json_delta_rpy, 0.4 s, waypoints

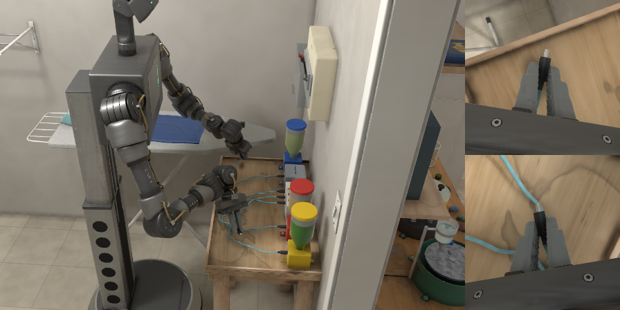R 442 -241 72, 24 -41 -88, -85 -52 1, 11. L 469 261 56, 27 38 -88, 81 -58 -1, 11. Base. Camera 421 -1563 1298, 0 83 -56, 100 1 2

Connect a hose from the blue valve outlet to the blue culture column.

{"right": {"position": {"x": 79.2, "y": 65.2, "z": 3.0}, "rotation": {"roll": 0.5, "pitch": -0.2, "yaw": 26.8}, "grip": 0.00}, "left": {"position": {"x": 74.0, "y": -5.7, "z": 0.2}, "rotation": {"roll": 0.0, "pitch": -0.2, "yaw": -27.7}, "grip": 0.00}, "base": {"forward": -0.1, "left": 0.0, "turn_left": 0.0}}
